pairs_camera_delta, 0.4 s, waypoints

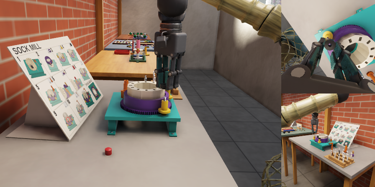R 82 -36 738, -3 96 29, -73 -22 64, 25. Base. Camera 346, 3 -95 -30

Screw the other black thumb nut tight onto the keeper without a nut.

position x=+4 y=+19 z=+1 rotation rx=-0.5 ry=-1.7 rz=-0.8 grip=-9
